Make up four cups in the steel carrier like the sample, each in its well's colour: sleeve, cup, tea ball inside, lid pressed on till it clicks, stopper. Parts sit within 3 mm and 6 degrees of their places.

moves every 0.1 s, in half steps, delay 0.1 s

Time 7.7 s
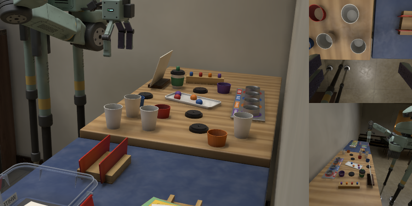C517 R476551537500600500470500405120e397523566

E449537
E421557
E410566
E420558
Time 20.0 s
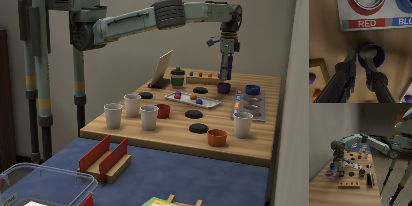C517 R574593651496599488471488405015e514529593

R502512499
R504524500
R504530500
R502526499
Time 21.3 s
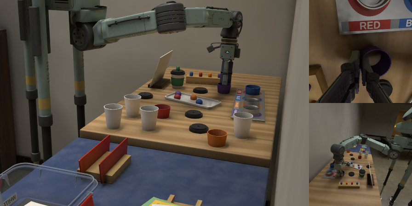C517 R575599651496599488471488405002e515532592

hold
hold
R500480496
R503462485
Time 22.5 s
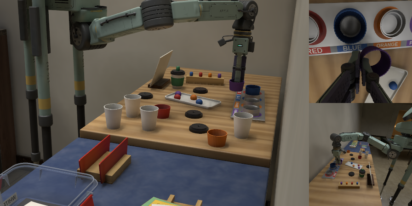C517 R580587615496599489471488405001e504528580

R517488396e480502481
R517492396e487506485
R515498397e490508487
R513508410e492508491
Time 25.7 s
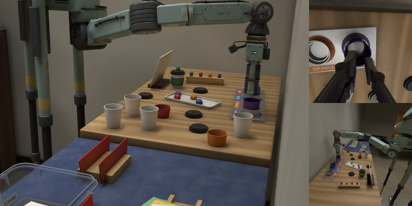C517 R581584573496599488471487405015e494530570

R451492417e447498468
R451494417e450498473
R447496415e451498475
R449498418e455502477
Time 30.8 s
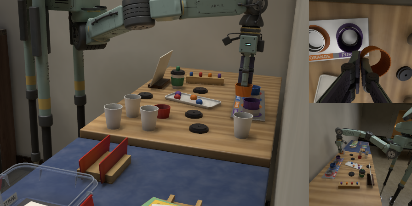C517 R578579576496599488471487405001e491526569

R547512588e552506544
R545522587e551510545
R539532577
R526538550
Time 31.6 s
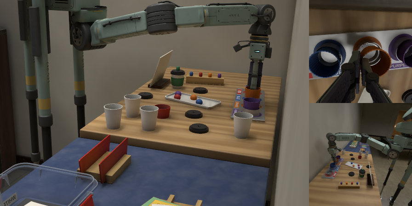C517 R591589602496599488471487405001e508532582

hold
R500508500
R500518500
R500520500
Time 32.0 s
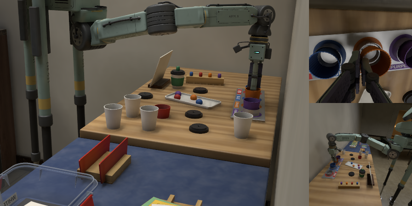C517 R591590602496599488471488405001e508532582

R499516498
R497510499
hold
hold
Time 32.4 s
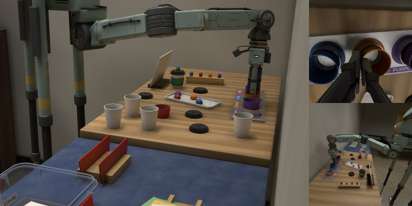C517 R591593602496599488471488405001e508534581

hold
R501500502500500500510
R501500502500500500509
R500500500
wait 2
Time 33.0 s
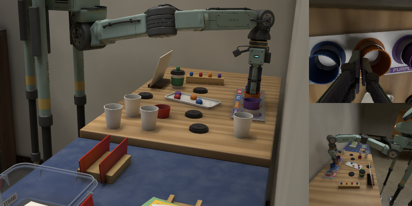C517 R591593602496599488471488405001e508534582

hold
hold
hold
R499488498
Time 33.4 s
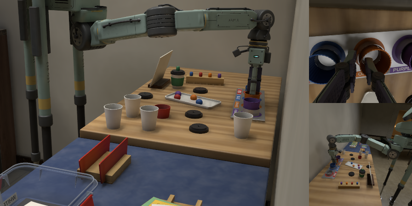C517 R591593602496599488471488405015e508534582

R496466498e494480501
R476456490e476470486
R444464481e450472460
R416476469e425472441
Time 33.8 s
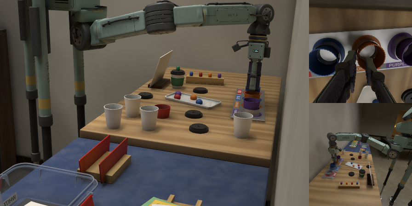C517 R587587601496599488471487405015e502529578

R403488463e413478436
R399494463e408486439
R394500463e402486445
R393502462e399488451
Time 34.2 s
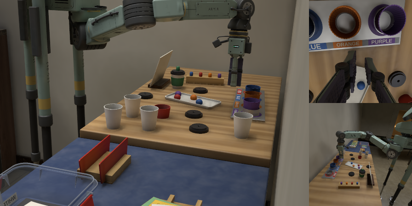C517 R569584594497599488471487405015e488526567

R397502464e401492459
R396502462e398494466
R396502462e394498470
R396504462e393502478
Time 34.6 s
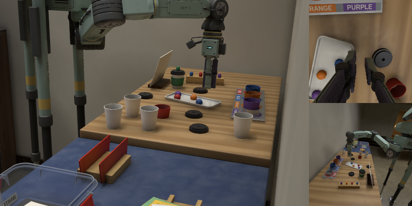C517 R546584586497599488471487405015e465523558

R399508463e393504485
R399512463e391508490
R400518465e390514496
R420526472e412518499
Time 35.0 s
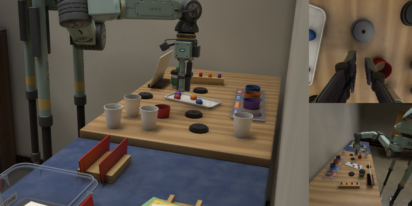C517 R521586577497599488471487405015e435525554

R456534483e451518498
R482530492501500502500
R494518497
hold
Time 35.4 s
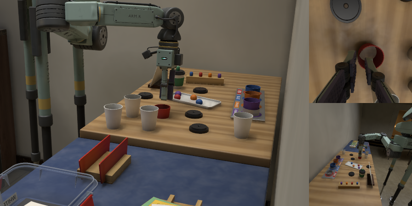C517 R512592573497599488471488405015e428528553

hold
hold
R498514501
R499526503
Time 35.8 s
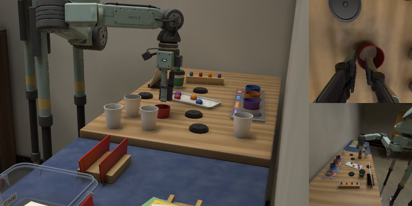C517 R512593573496599488471488405015e428528553

R501530502
R500522500
R500512500
R500504500
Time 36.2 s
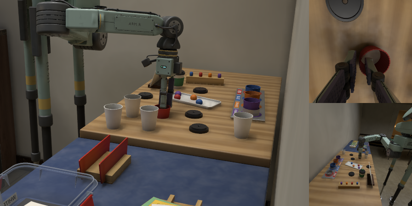C517 R512599574496599488471488405015e429531552

hold
R500500500500500500485
hold
hold
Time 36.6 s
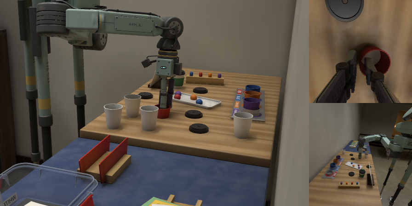C517 R512599574496599488471488405011e429532552

hold
hold
hold
R501480502
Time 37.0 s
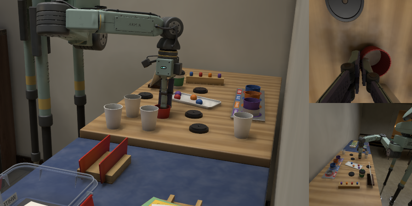C517 R512599574496599488471488405002e429532552

R508460507e506476506
R533458525e539470503
R558468545e572474501
R574476557
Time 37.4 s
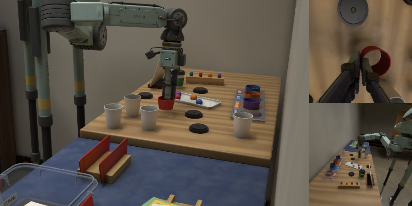C517 R517591578496599488471488405002e432528553

R581480562
R582484564
R583488566e601486521
R582490564e599486529
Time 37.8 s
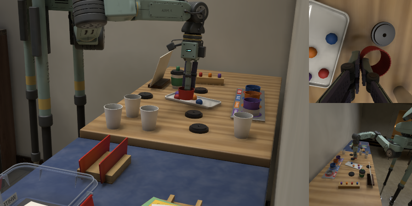C517 R534587591496599488471487405002e455524555

R583488566e597492533
R585488565e595496538
R585488565e592498545
R585488565e590500550
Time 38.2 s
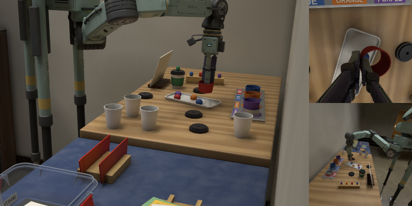C517 R553585606496599488471488405002e477522563

R583490566e586504555
R584490567e583504561
R585490565e579506566
R584488563e574508571
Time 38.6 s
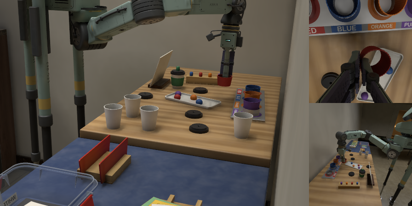C517 R571582621495599488471488405002e497523575

R585492565e572512579
R582496564e568514583
R585500565e566518592
R581512562e559524593
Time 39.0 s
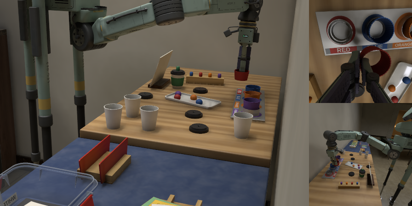C517 R589580635495599489471488405002e513525593

R568526551
R545538530
R520542512
R505530502
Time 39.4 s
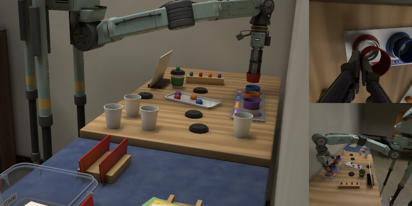C517 R602586645496599488471488405002e524531611

hold
hold
hold
hold
R499510498
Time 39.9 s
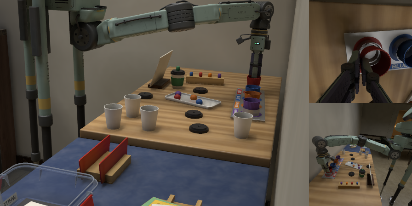C517 R602589645496599488471488405002e524533611

R499518498
R500522500
R500516500
R500508500
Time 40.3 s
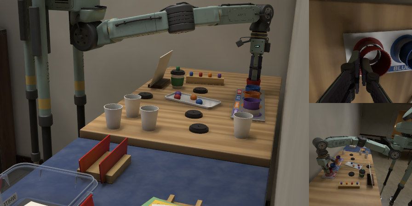C517 R602592645496599488471488405002e524535610

R500502500
hold
hold
R500500500500500500510
R500500500500500500509
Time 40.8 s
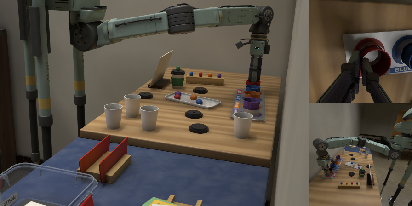C517 R602593645496599488471488405002e524535610

hold
hold
hold
hold
R500488500
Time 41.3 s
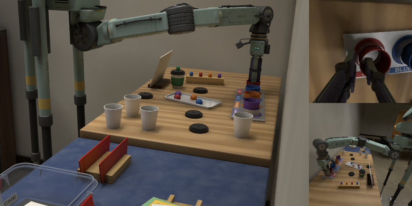C517 R602593645496599488471488405015e524535610

R497468499e495478503
R481456488
R456460472
R434470457
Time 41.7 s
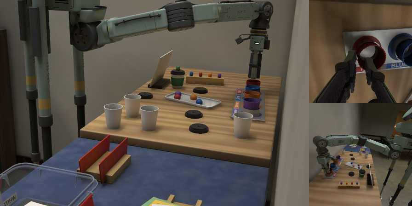C517 R600588644497599488471488405015e523531609

R420480449
R412486446e434470411
R409492445e429472419
R411492445e428478426
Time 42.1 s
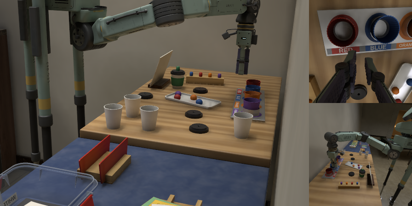C517 R584583634497599488471488405015e511525590

R411494445e423484429
R411494445501500502500e422486436
R412496446e420494440
R412496446e423520438
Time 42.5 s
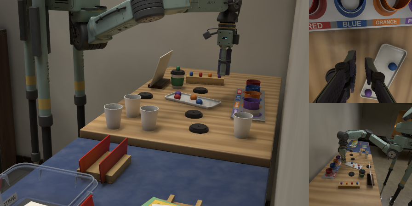C517 R564581621497599488471488405015e494521574

R414496445e421526441
R413496444e411514449
R410496443e405506457
R412496446e401504464
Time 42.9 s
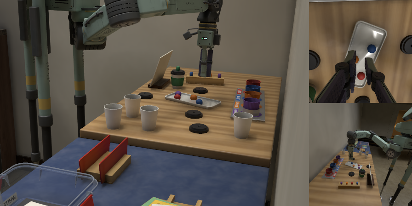C517 R545580609497599488471488405015e475524561

R411496444e395504469
R411494445501500502500
R414496445e389500487
R414496445e387500495
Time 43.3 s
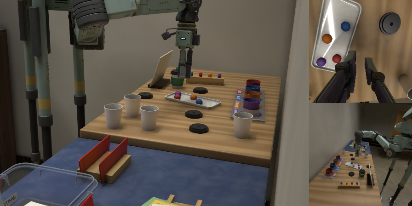C517 R523579595497599489471489405015e446525554

R412496446e387510499
R412498446e388520506
R413500444e390526512
R414504445e392526520
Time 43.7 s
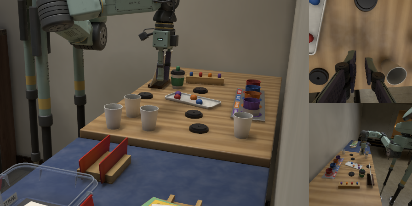C517 R507578585497599489471489405015e427527554

R418512448e395518530
R435522459e419518527
R461530476e453520515
R485528490e481516504
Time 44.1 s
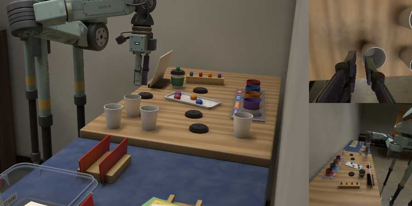C517 R490581574497599489471489405015e405533559

hold
R500502500
hold
hold
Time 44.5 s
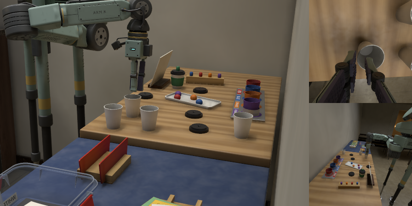C517 R488584573497599489471488405015e402535560

R501516502
R502528503
R502530503
R499526503
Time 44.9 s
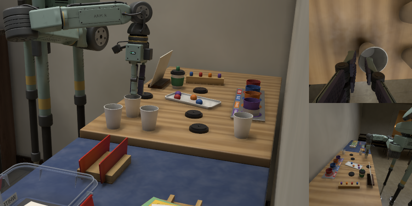C517 R488588573497599489471488405015e403536559

R500514500
hold
hold
R500500500500500500485
hold
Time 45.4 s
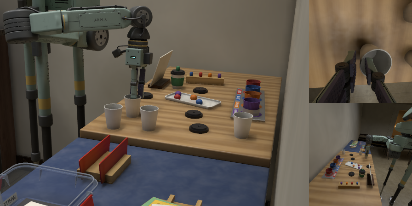C517 R488591573497599489471488405015e403538559

hold
hold
hold
hold
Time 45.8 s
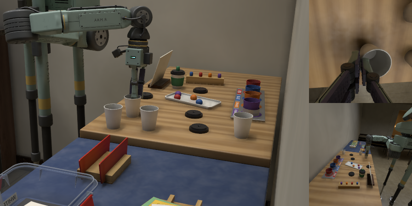C517 R488591573497599489471488405002e403538559

hold
hold
R505482502
R515462506
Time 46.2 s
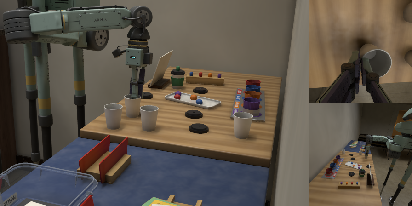C517 R488590573497599489471488405002e403537559

R543460519e549464486
R572470533e586458477
R590476541e608460476
R596480544e614466482
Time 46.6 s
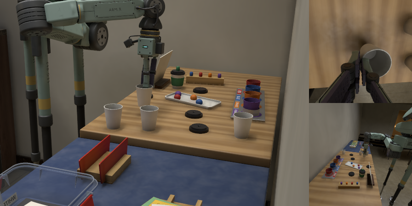C517 R499583579496599489471488405002e414531556

R599482545e617468491
R599484545
R599484545
R599486545
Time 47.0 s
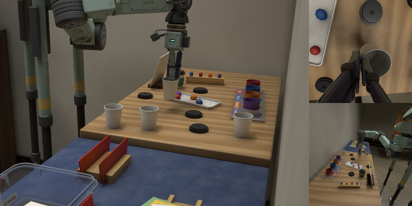C517 R521579589496599489471488405002e440524554

R598486543e606484521
R596486544e598484527
R596484544e597490533
R597484542e595494538
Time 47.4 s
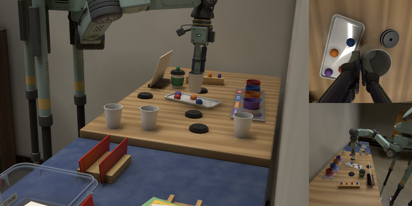C517 R543575599496599489471488405002e465520559

R600484542e595496545
R599486545e591500552
R599486545e587502556
R600486542e586504562
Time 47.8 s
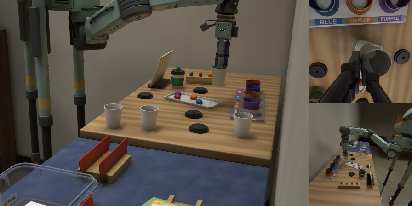C517 R565572609496599489471488405002e486519569

R597488542e581510567
R598492543e580512577
R594500541e576514581
R588510538e565520578
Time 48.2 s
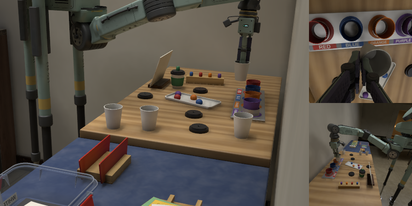C517 R588569620496599489471488405002e509522590

R559526524
R527534508
R508524498
hold
